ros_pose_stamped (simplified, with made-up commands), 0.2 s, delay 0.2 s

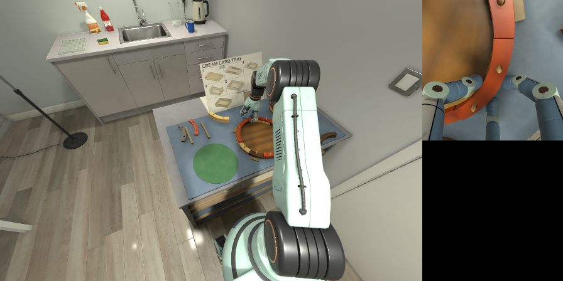R 560 -274 49, 0 1 -100, 100 0 0, 29, tips 0 -24 147, 18 11 146, -20 12 146. Base. Head -22 53. Camera 38 182 696, 56 -23 -80, -37 -93 0
pose: {position: {x: 0.5605, y: -0.2744, z: 0.0493}, orientation: {x: -0.705, y: -0.709, z: -0.002, w: 0.002}}
gripper: {position: 0.0292}
thumb: {thumb_x: 0.0000, thumb_y: -0.0236, thumb_z: 0.1467}
index: {index_x: 0.0184, index_y: 0.0111, index_z: 0.1465}
middle: {middle_x: -0.0197, middle_y: 0.0115, middle_z: 0.1464}
base: {forward: 0.0000, left: 0.0000, turn_left: 0.000}
head: {pan: -0.384, tilt: 0.925}

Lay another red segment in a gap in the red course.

pose: {position: {x: 0.5678, y: -0.2511, z: 0.0819}, orientation: {x: -0.661, y: -0.750, z: -0.006, w: 0.003}}
gripper: {position: 0.0493}
thumb: {thumb_x: 0.0000, thumb_y: -0.0332, thumb_z: 0.1463}
index: {index_x: 0.0283, index_y: 0.0163, index_z: 0.1464}
middle: {middle_x: -0.0280, middle_y: 0.0168, middle_z: 0.1467}
